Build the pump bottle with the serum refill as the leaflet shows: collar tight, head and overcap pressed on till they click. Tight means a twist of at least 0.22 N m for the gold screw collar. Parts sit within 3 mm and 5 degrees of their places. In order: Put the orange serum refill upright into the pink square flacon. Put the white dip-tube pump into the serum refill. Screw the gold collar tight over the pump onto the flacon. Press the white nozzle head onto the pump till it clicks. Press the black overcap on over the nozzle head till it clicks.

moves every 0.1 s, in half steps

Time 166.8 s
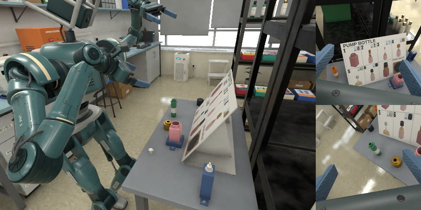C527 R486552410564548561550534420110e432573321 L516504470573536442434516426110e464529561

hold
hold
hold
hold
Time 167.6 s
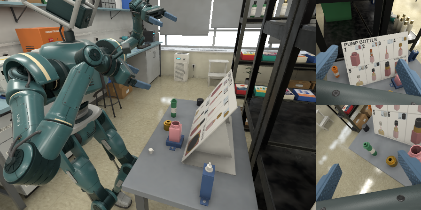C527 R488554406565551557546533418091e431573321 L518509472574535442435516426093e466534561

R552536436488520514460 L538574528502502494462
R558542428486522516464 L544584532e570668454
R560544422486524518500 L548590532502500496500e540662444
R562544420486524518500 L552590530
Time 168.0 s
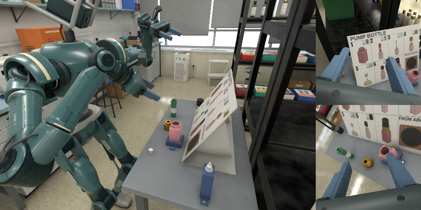C527 R501562390566563541528530409055e429572319 L527527478574533442434519427060e479567552

R560542422486524518500 L556590528502498502500
R560542420484524518500 L564588524502496508500
R562544420484524518500 L570588520504494514500
R560542422486524516500 L572582514504494518500
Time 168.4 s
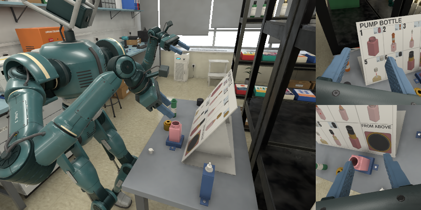C527 R513571373562575523508522403050e431570319 L541546483573540445435516426060e476586545

R558542420486526516500 L576578508504494524500
R558542420484526518500 L582574501506492528500
R560542422484524518500 L588570497506490532500
R558542422484524518500 L588568495506488534500e546452498
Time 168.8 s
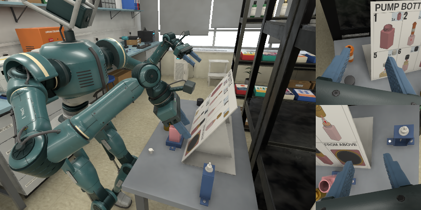C527 R526580356554584504488512401050e436567322 L558562483566557450437506423060e478582546

R556540426486524516500 L586566495506488536500e558462478
R550534434488520514500 L586566493510490534500e568474456
R540528446490516512500 L584564491512492532500
R528520462492512508500 L582566487516494530500
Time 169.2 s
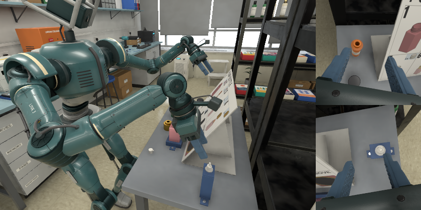C527 R535587343544589490474502404050e444564326 L576577481552575459441497419060e491576538

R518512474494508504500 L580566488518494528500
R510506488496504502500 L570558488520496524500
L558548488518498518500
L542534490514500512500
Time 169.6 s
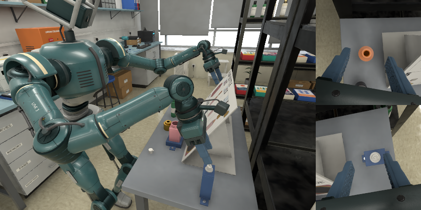C527 R537588340543589487471500404050e446563328 L589589478539587471443499418060e504572522

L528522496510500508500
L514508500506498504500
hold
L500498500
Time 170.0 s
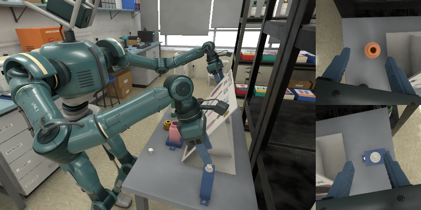C527 R537588340543589487471500404050e446563328 L591591477537589475443500418060e507570517

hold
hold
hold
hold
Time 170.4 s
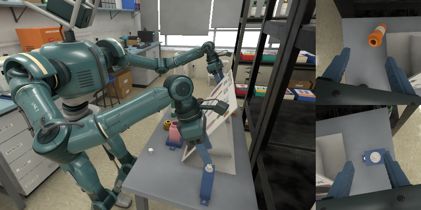C527 R537588340543589487471500404050e446563328 L591591477537589475443500418060e507570517

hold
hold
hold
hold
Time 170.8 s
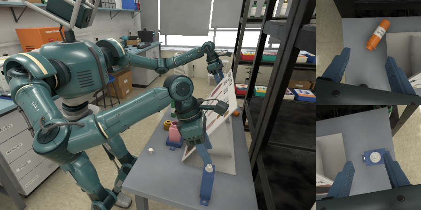C527 R537588340543589487471500404050e446563328 L591591477537589475443500418060e507570518

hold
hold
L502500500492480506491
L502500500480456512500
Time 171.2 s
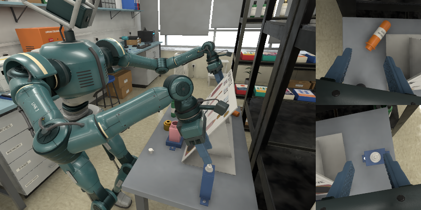C527 R537588340543589487471500404050e446563328 L592591478537589475451495413051e507570517

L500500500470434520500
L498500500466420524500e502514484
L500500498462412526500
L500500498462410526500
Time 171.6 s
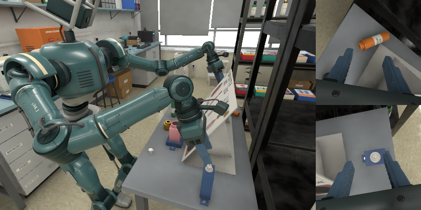C527 R537588340543589487471500404050e446564328 L591591477537589474509469405051e507573515

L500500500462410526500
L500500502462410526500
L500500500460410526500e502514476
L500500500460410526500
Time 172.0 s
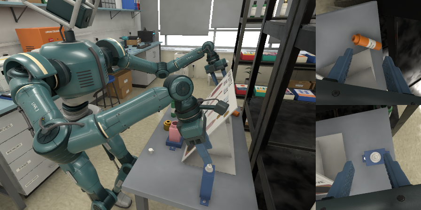C527 R537588340543589487471500404050e446563328 L591591477537589474569455443051e507575511

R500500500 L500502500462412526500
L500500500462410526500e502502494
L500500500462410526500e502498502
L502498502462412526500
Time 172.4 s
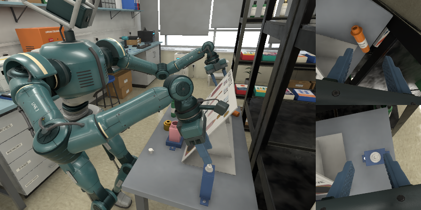C527 R537588340543589487471500404050e446563328 L591591478537589475593464510051e507577509

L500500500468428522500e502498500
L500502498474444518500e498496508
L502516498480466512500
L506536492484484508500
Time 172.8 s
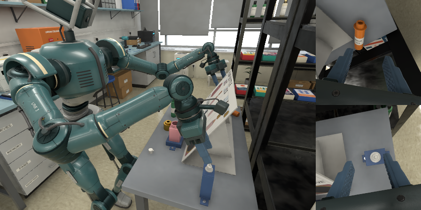C527 R537587340543589487471500404050e446563328 L592593477536589472586480547051e507577509

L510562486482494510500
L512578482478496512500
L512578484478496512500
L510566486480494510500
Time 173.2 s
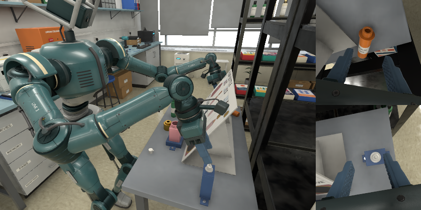C527 R537588340543589487471500404050e446563328 L594608474530587461585494552051e506580507

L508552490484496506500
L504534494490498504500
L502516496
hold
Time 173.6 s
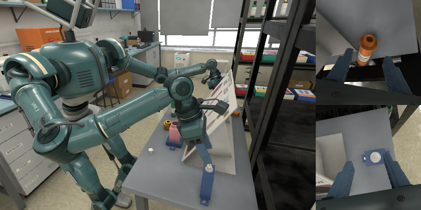C527 R537588340543589487471500404050e446563328 L594615473528585456584500554051e506581505

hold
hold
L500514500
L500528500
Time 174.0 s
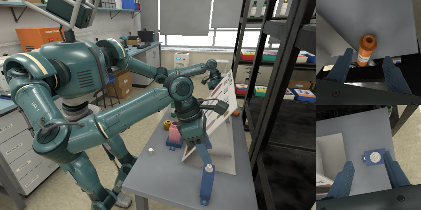C527 R537588340543589487471500404050e446563328 L594617473528585456584500554051e506582505

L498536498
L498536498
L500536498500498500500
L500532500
